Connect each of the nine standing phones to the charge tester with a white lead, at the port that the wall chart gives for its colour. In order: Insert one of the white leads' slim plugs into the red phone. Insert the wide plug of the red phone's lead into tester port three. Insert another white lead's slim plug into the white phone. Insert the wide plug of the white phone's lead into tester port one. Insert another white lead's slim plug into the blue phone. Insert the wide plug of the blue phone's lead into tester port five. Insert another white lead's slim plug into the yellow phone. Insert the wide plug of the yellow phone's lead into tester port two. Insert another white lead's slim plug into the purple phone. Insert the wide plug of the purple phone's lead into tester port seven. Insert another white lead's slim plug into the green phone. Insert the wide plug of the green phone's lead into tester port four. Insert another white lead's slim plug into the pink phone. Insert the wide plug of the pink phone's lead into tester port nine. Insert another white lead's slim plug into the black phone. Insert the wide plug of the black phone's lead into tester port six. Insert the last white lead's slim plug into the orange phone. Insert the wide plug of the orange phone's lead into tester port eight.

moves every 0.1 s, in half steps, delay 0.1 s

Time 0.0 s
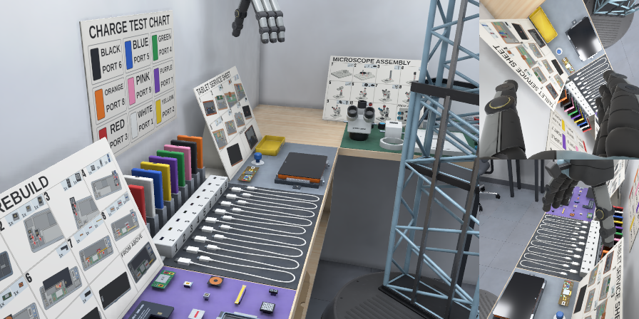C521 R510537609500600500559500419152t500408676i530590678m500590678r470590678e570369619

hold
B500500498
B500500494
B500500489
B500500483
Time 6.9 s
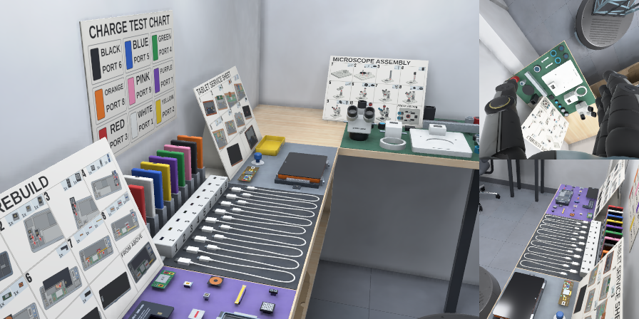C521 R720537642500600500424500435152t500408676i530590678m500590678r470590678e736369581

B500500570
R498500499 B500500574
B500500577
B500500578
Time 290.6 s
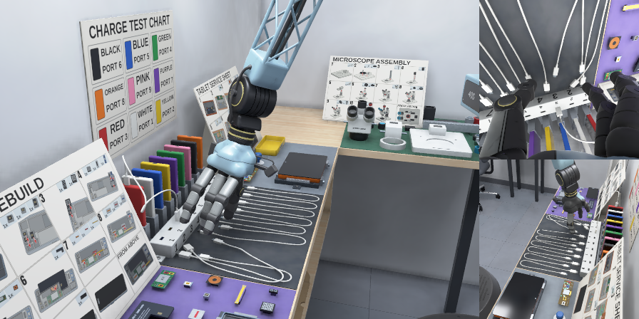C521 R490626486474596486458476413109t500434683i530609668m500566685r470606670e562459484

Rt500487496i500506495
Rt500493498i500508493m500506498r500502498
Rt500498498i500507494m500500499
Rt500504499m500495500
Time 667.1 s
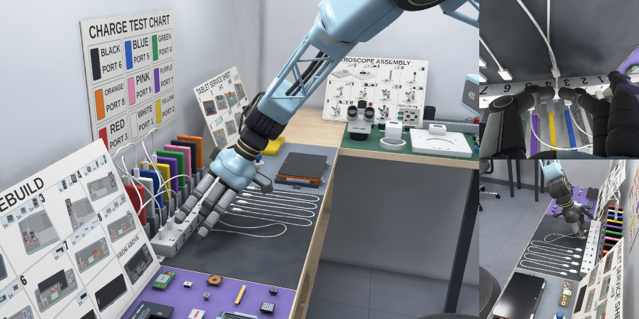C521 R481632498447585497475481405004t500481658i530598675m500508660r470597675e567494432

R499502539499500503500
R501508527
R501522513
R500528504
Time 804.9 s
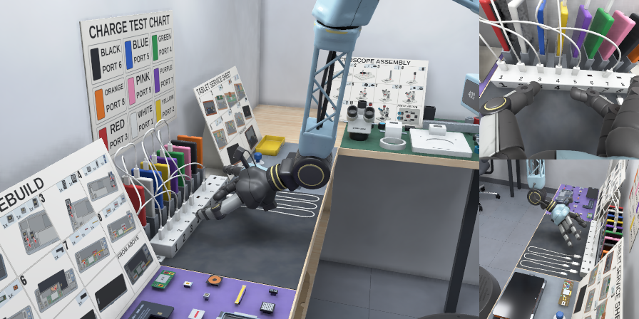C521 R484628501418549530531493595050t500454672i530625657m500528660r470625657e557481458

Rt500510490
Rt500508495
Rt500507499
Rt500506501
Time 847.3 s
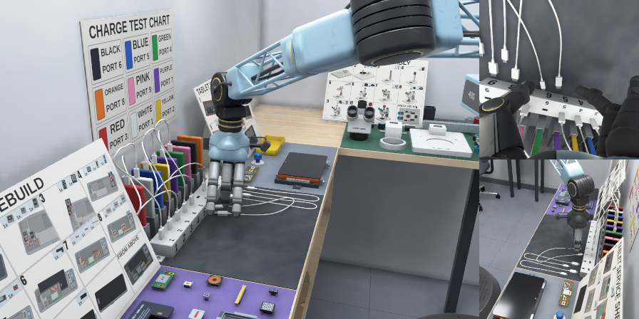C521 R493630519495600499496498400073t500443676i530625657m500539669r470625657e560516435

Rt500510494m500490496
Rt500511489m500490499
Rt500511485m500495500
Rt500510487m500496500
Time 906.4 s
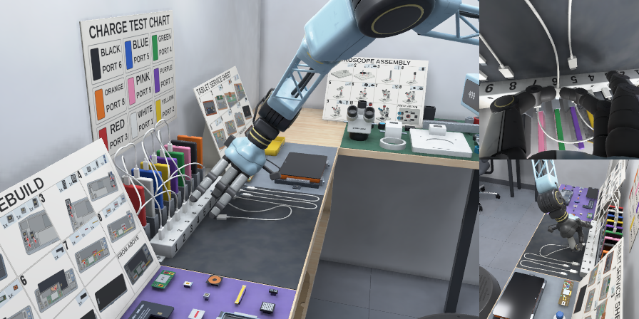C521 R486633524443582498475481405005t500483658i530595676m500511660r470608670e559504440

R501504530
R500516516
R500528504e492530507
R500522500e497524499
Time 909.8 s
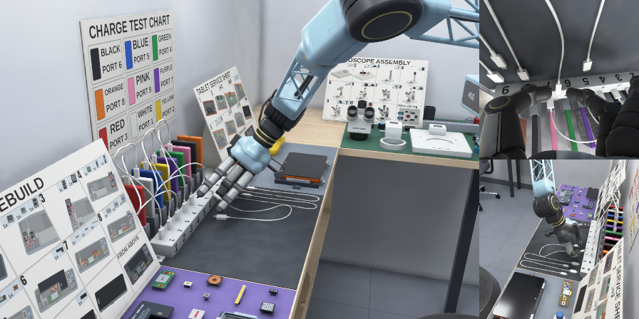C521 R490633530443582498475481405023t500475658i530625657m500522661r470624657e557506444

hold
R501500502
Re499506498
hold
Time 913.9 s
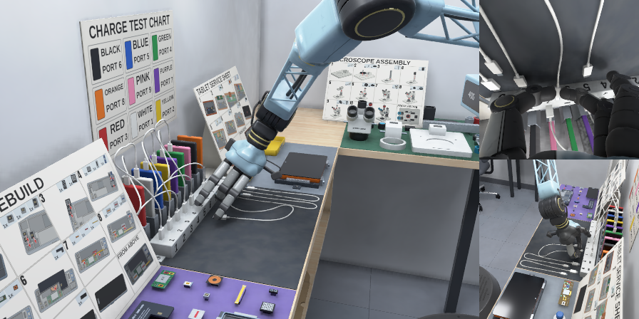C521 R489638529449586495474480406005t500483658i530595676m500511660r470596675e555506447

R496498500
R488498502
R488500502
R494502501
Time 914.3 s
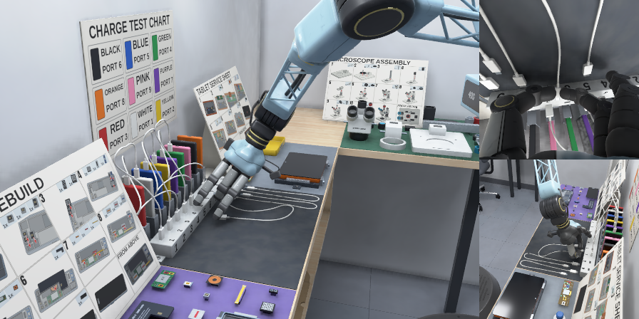C521 R488637529449586495474480406005t500483658i530594676m500511660r470594676e554506448

R498502501
R501502502
hold
hold
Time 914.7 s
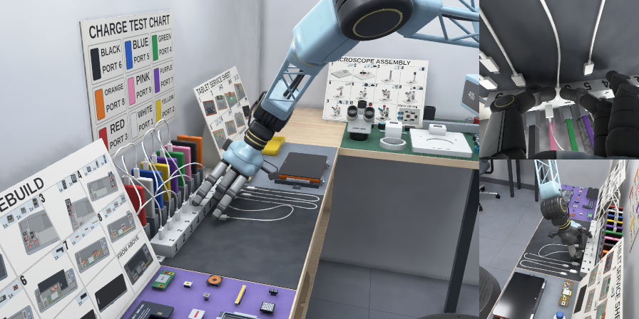C521 R487638530449586495474480406005t500483658i530594676m500511660r470594676e554506448

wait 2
R500498500t500503499m500496498
R498498501t500499500m500499500
Rm500501500
R501498502
R505490502t500498500m500502500
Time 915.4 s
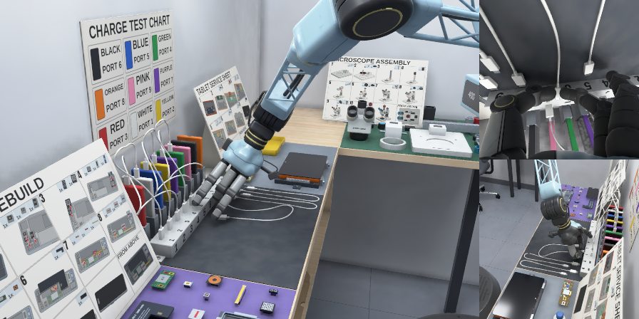C521 R487638530449586495474480406005t500482658i530594676m500511660r470594676e554506449

R512482500t500497500i500507497m500505500r500507497
R517470502t500494500i500515492m500508500r500515492
R522464502t500493500i500517491m500509500r500517491e509474492
R514474501t500495500i500516490r500516490
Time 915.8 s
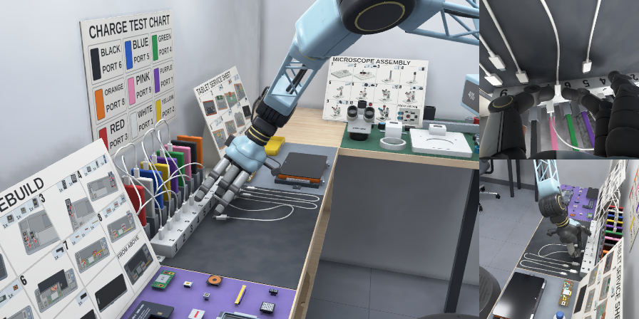C521 R489634530449586495474480406012t500480658i530600674m500515660r470600673e555503448

Rt500498500i500515489r500514490
Ri500513490r500512491
R501502502r500509493
Ri500505496
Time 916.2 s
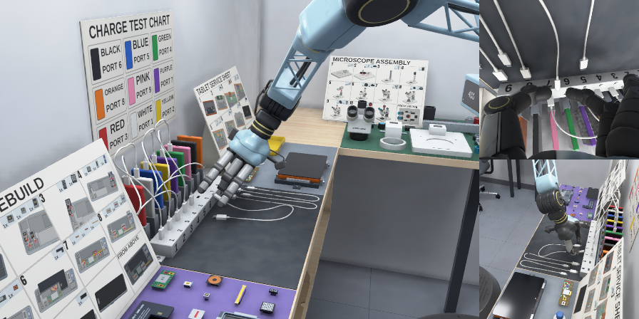C521 R491631530449586495474479406023t500475658i530619661m500522660r470619661e556500447

Rr500502498
hold
Rr500501499
hold
Re503520485
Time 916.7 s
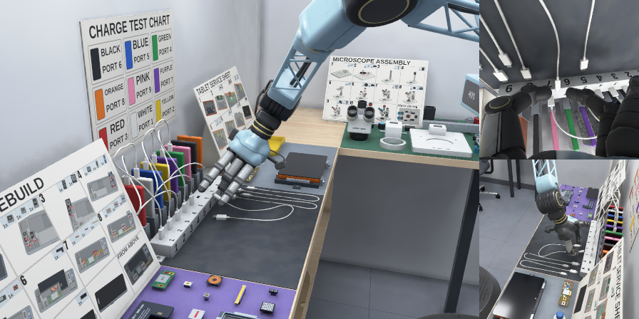C521 R491631530449586495474480406023t500475658i530624657m500522660r470624657e556500447

Re507540471
Re507552468
Re509552467
Re511552466
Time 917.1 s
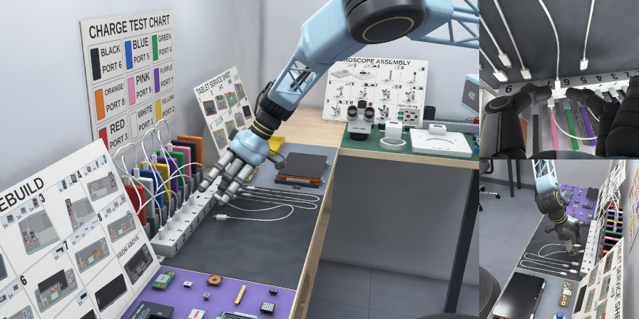C521 R491631530450586495474480406023t500475658i530624657m500522660r470625657e557507442

R500500500e512554468
Re510554474
Re509540479
hold
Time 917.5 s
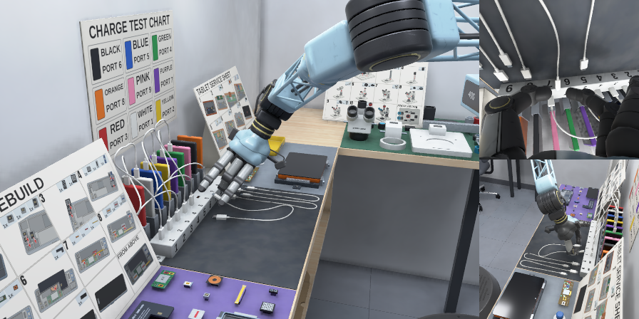C521 R491631530450586495474480406023t500475658i530624657m500522660r470625657e559518436

R500500500
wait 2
R500500500t500499501m500502501
Rt500489511m500513511
Rt500464521m500537520
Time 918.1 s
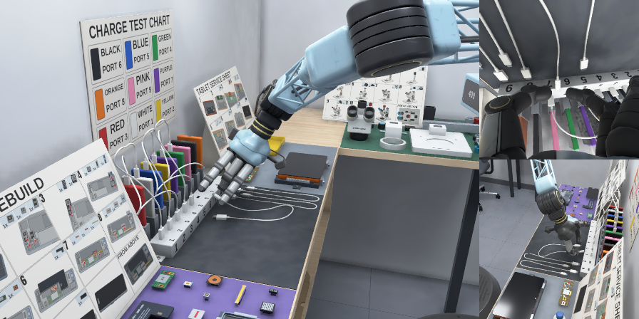C521 R491631530449586495474480406023t500475658i530624657m500522660r470625657e560521435

Rt500446519m500557517
Rt500444508m500554507
Rt500464500
Rt500481496m500515497
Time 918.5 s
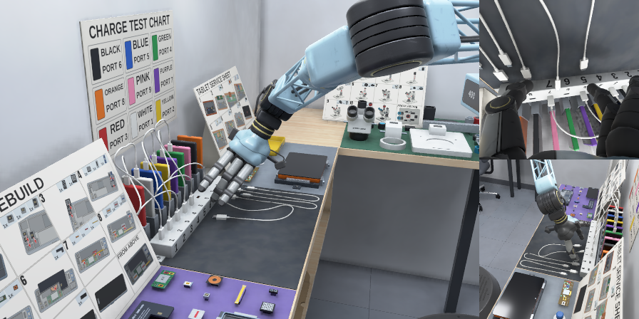C521 R491631530449586495474480406124t500428680i530624657m500575681r470625657e560521435

Rt500492497
hold
Rt500500499m500498500
R501500502498500501500t500504499m500495499
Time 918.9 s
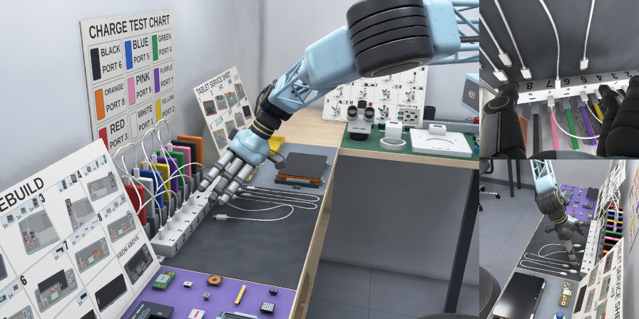C521 R491631530449586495474480406152t500409677i530624657m500590678r470625657e560521435

R501500502497498502500t500508500m500491500
Rt500510499m500490499
R502498503498498501500t500510500m500490500
R501498502498498501500t500509500m500490500
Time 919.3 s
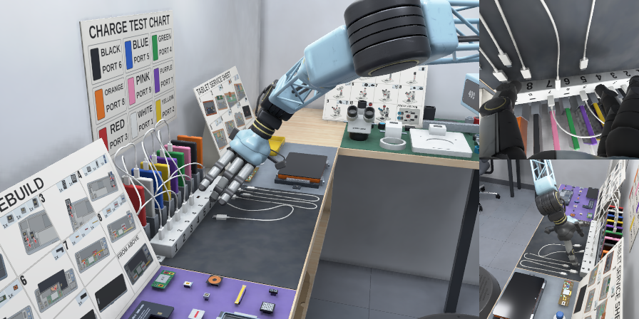C521 R491631530449586494475478406141t500417676i530624657m500580678r470625657e559521436

R499500503497498502500t500507500m500490500
R499500503t500506500m500489500
R502500503497500499500t500506499m500489500
R501498502496500500500t500507499m500488500
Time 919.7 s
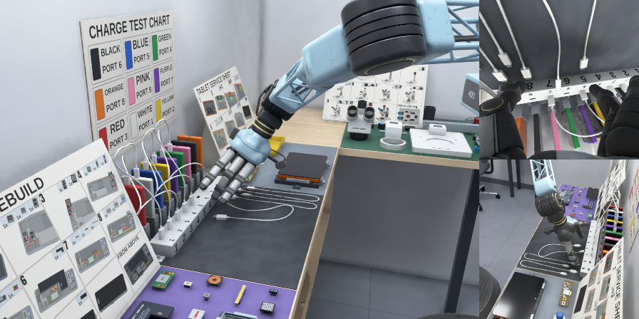C521 R491631531448585492476476406119t500426677i530624657m500568678r470625657e558520438

R501498502497498502500t500507499m500488500
Rt500508500m500488500
R501500502498498501500t500508500m500489500
R499500503497498502500t500509500m500489500
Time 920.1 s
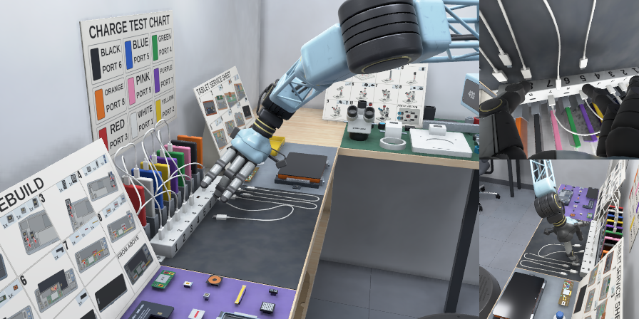C521 R492630531448584489477474406097t500434676i530624657m500554678r470625657e557520439

R500500504t500509500m500488500
R501498502496500500500t500510500m500488500
R501498502t500510500m500488500
R499498503498498501500t500509500m500488500
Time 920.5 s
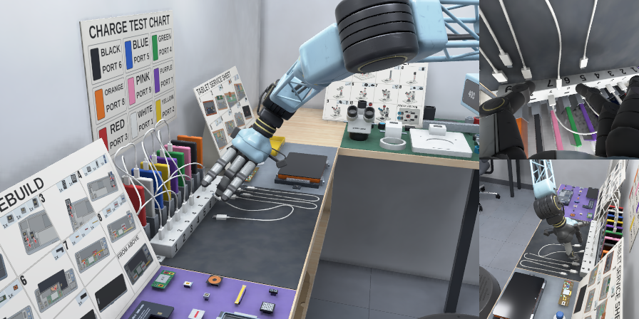C521 R492630531447584487478472407074t500443676i530624657m500541678r470625657e556520442

R501500502498498501500t500510500m500488500
R501500502497498502500t500511500m500488500
Rt500512500m500489500
R499498503497498502500t500512500m500494500
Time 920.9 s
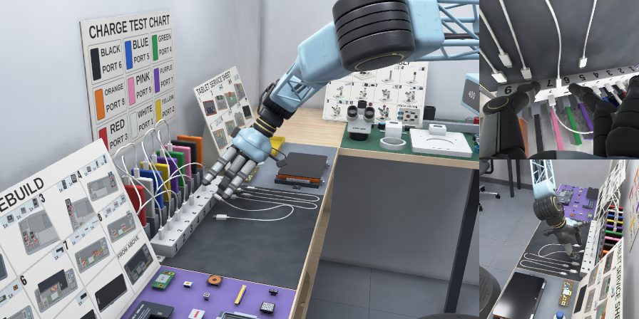C521 R492630532447583485479470407050t500454676i530624657m500527678r470625657e555520443

R501498502t500512500m500496500
Rt500512500
R501500502497500499500t500513500
Rt500506499m500497499e498504504
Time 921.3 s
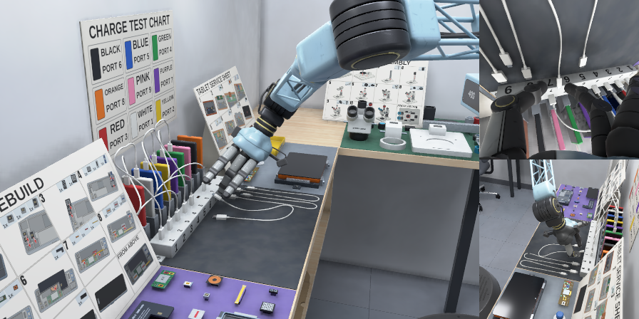C521 R492630532446582483480468407030t500467676i530624657m500520678r470625657e554519445

Rt500507497i500497502m500487495r500497503
Rt500502500i500500499m500499500r500500501
Rt500504501i500501499m500503501
R501502502497498502500t500502501r500501499
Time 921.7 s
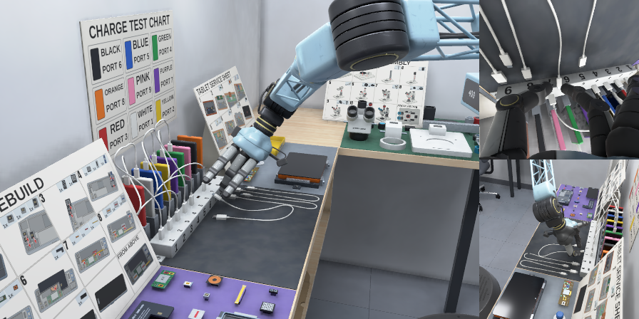C521 R492630532446582482480467408013t500476674i530622659m500512676r470624658e554520445

R502502503491494505500t500500501m500501500
R501504506487492505500t500502500m500501500
R501506506485492506500r500502498
R501506506483492507500
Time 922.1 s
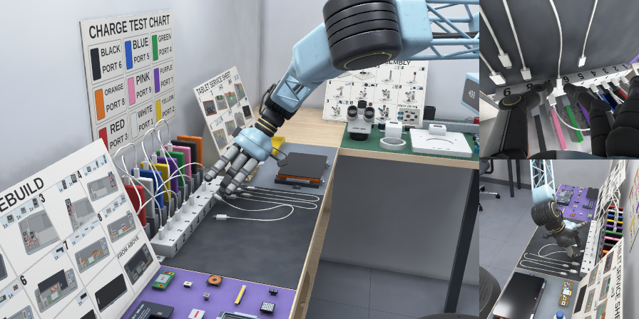C521 R492630533445580476484462409018t500477676i530625657m500518678r470623659e552520450

R503506505483492507500
R501508506482492505500
R501506506482492505500
R501506506483492507500e485518550
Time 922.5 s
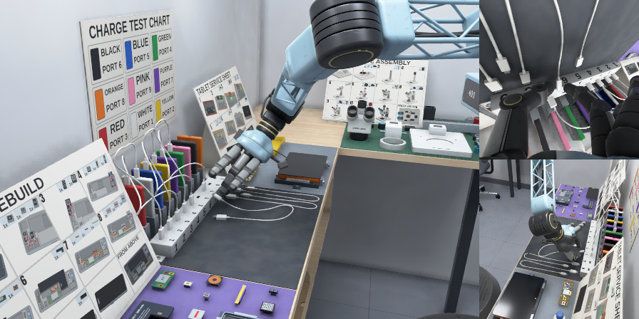C521 R492632534443574464491451413017t500479676i530625657m500518678r470623659e547521461

R501506506483492507500
R501506506483492507500
R501504506483492507500
R503506505487494505500
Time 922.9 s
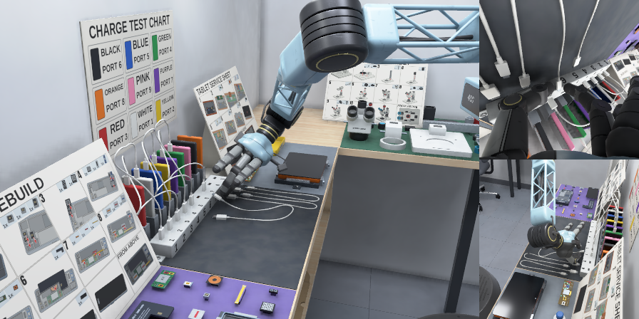C521 R492633534442566452499441420017t500479676i530625657m500519678r470623659e544525471

R499504503492496502500
hold
hold
hold
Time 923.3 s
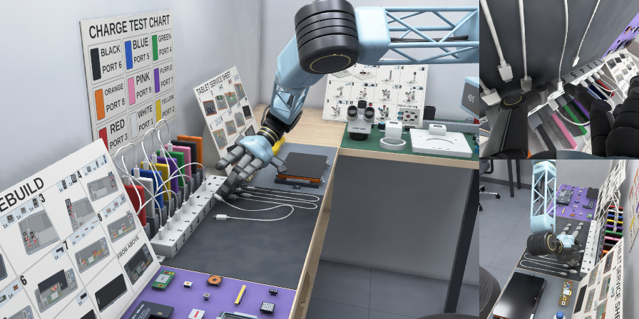C521 R492634535442561446503436424017t500479676i530625657m500519678r470623659e543526477

Rt500504500
hold
Rt500504500
hold
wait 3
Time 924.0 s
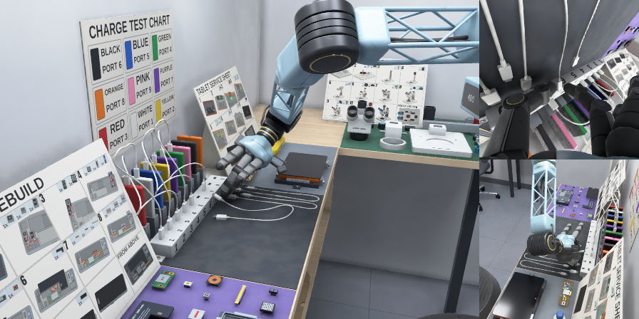C521 R492634535442561446503436424012t500483676i530625657m500519678r470623659e543526477

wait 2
R497502499503498498500
R492506498506496494500
R490510494
R490512490
R492510491
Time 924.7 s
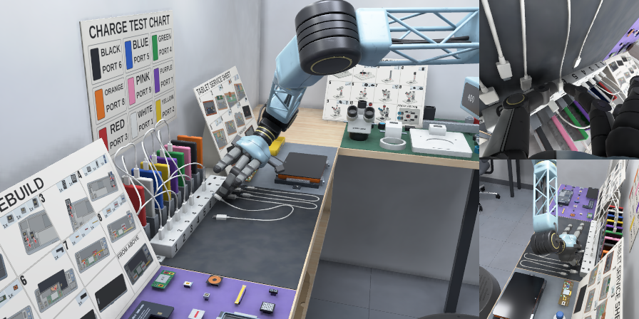C521 R491635535445564447503438422012t500483676i530625657m500519678r470623659e543527476

R493508492
R494506494
R495504496
hold
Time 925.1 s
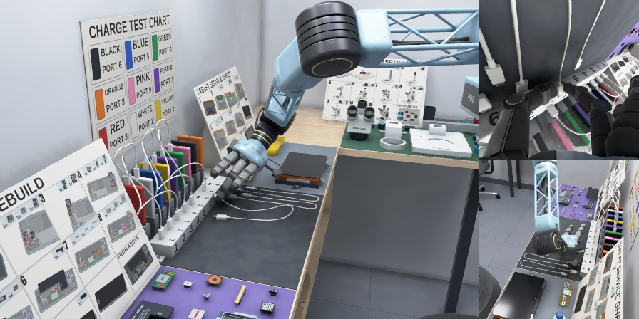C521 R489637533444564447503437422012t500483676i530625657m500519678r470623659e543528475

hold
R500500500
hold
hold
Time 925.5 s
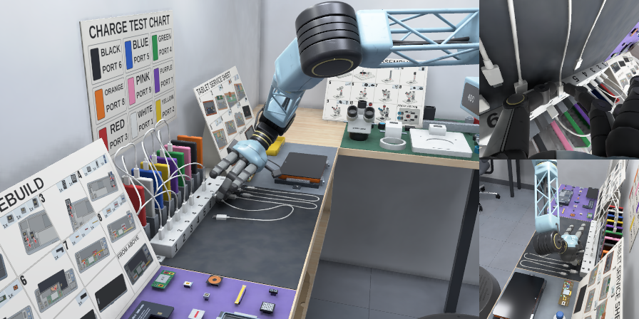C521 R489637532444564447503438422012t500483676i530625657m500519678r470623659e543528475

hold
R502500499
R501502497
hold
hold
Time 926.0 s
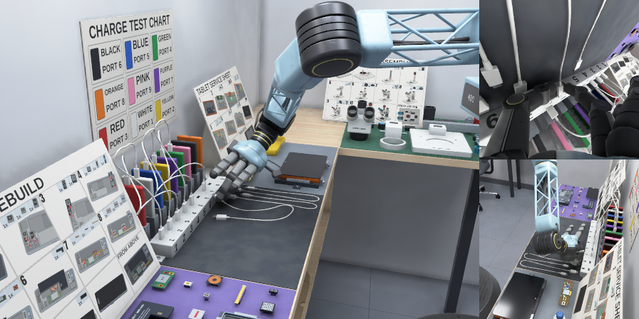C521 R489637532444564447503438422012t500483676i530625657m500519678r470623659e543528475

hold
Rt500503500m500497500r500502498
Rt500505500m500496500
hold
Rt500504498i500499501m500493497r500502498
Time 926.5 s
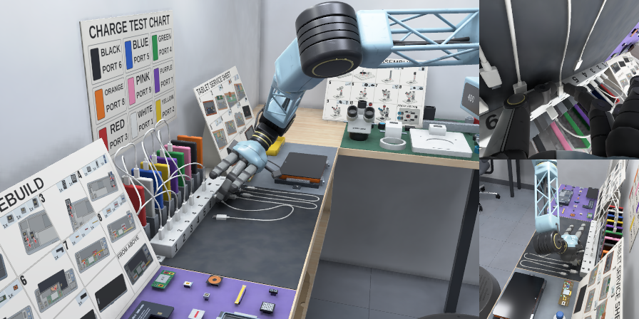C521 R489637532444564447503438422010t500484676i530625657m500518678r470622659e543528475

Rt500512494i500494505m500479490r500499501
Rt500519489i500493506m500468482r500495504
Rt500520489i500492506m500467482r500492506
Rt500520490i500492506m500467482r500491507
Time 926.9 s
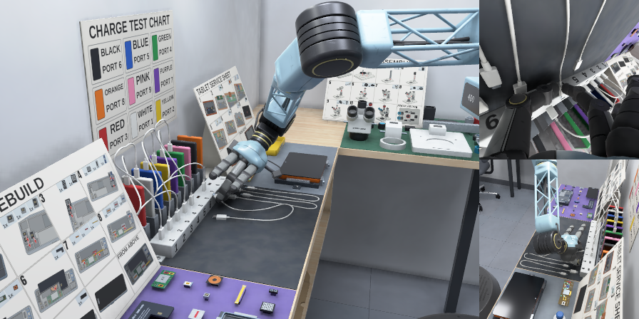C521 R489637532444564447503438422001t500489674i530620660m500514676r470620661e543528475

Rt500518491i500492506r500492506
Ri500492505r500492505
Ri500492505m500466481
R500498500i500492505r500496503
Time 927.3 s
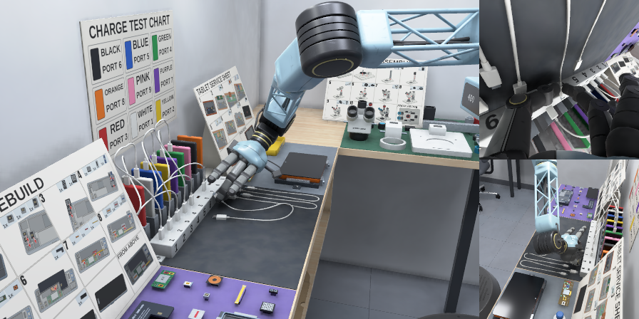C521 R489637532444564447503438422000t500491673i530611667m500514676r470610669e543528475

Ri500492505r500494504
Ri500492505r500494503
R500498500i500492504r500499500
R502492499r500500499
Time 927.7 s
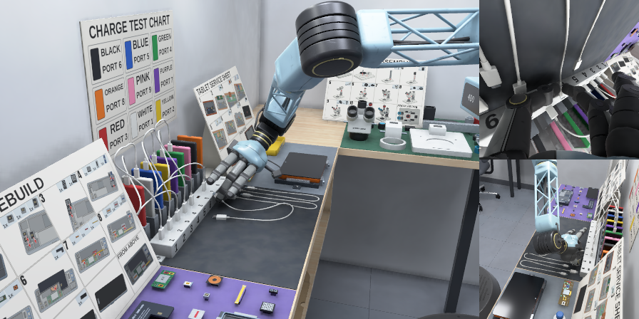C521 R489637532444564447503438422000t500491673i530602673m500514676r470602673e543528475

R504482500t500517492r500497501
R508474498i500497501
R511466496r500494503
R515458494r500495502e506476478
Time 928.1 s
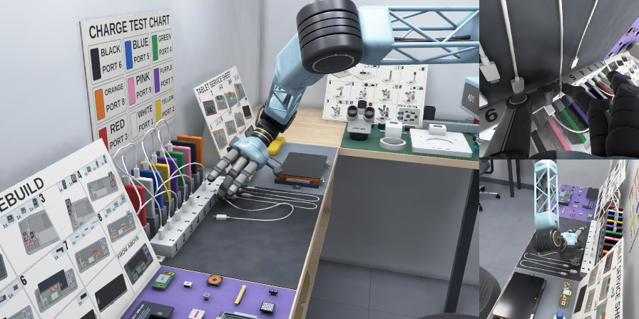C521 R490634532444564447503438422000t500490673i530596676m500513676r470600674e543525474

R513464495e505482481
Re502490492
hold
hold
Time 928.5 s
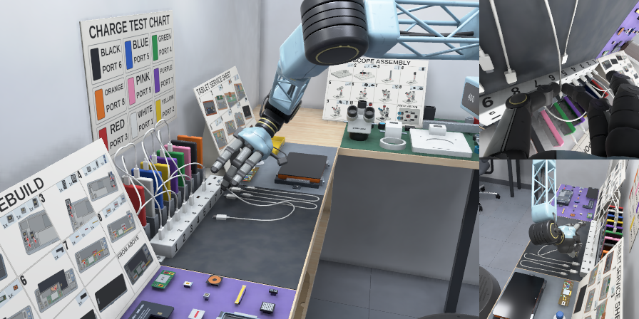C521 R492627531444564447502438422000t500490673i530594676m500513676r470595676e544521471

hold
hold
hold
R504480500493512488500
R511462499485524474500
